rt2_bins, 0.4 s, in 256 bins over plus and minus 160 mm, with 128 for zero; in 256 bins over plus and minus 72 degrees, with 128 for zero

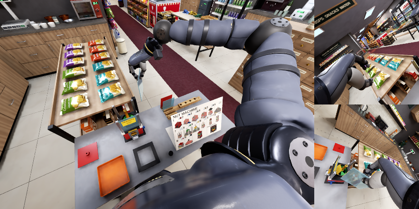R 544 -145 495, 8 1 -100, 44 90 4, 0, tips 15 39 125, 24 53 126, 7 53 126, -10 43 56, -22 41 51. L 460 370 561, 52 -24 -82, -74 35 -57, 35, tips 15 -22 124, 24 -71 125, 7 -71 125, -10 -40 66, -22 -39 59. Base. Head -27 52. Camera 117 -34 824, 55 -28 -79, -45 -89 0

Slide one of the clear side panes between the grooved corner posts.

0 127 212 128 127 127 151 255 128 128 128 128 128 128 128 128 128 128 128 128 128 128 128 128 128 128 128 128 128 164 128 128 128 128 128 128 128 128 128 128 128 128 128 128 128 128 128 128 128 128
